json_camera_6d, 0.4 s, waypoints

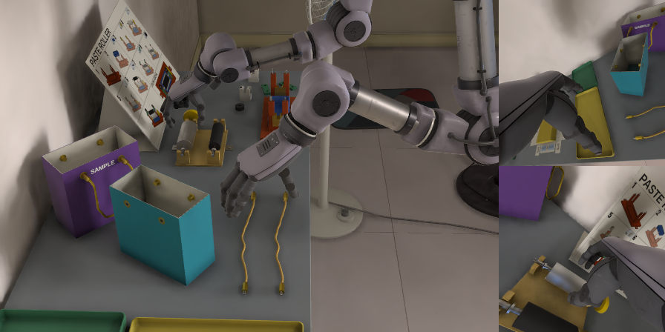R -166 -116 1857, 4 81 58, -100 -1 7, 58, tips 15 10 125, 24 83 125, 5 84 125, -11 40 66, -27 38 60. L 20 54 1241, 3 82 57, 98 -14 15, 96, tips 15 12 123, 26 -105 124, 5 -106 125, -16 -106 122, -40 -102 103. Base. Camera 1041, -3 -82 -57
{"right": {"position": [-0.166, -0.116, 1.857], "rotation": [-0.065, 0.580, -0.812, -0.997, -0.008, 0.074], "gripper": 0.058, "thumb": [0.015, 0.010, 0.125], "index": [0.024, 0.083, 0.125], "middle": [0.005, 0.084, 0.125], "ring": [-0.011, 0.040, 0.066], "little": [-0.027, 0.038, 0.060]}, "left": {"position": [0.020, 0.054, 1.241], "rotation": [-0.201, -0.555, 0.807, 0.979, -0.142, 0.146], "gripper": 0.096, "thumb": [0.015, 0.012, 0.123], "index": [0.026, -0.105, 0.124], "middle": [0.005, -0.106, 0.125], "ring": [-0.016, -0.106, 0.122], "little": [-0.040, -0.102, 0.103]}, "base": [0.000, 0.000, 0.000]}

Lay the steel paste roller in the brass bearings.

{"right": {"position": [-0.165, -0.082, 1.881], "rotation": [-0.066, 0.580, -0.812, -0.997, -0.010, 0.074], "gripper": 0.059, "thumb": [0.015, 0.011, 0.125], "index": [0.024, 0.083, 0.125], "middle": [0.005, 0.084, 0.125], "ring": [-0.011, 0.040, 0.066], "little": [-0.027, 0.038, 0.059]}, "left": {"position": [0.020, 0.054, 1.241], "rotation": [-0.201, -0.555, 0.807, 0.979, -0.142, 0.146], "gripper": 0.096, "thumb": [0.015, 0.012, 0.123], "index": [0.026, -0.105, 0.124], "middle": [0.005, -0.106, 0.125], "ring": [-0.016, -0.106, 0.122], "little": [-0.040, -0.102, 0.103]}, "base": [0.000, 0.000, 0.000]}
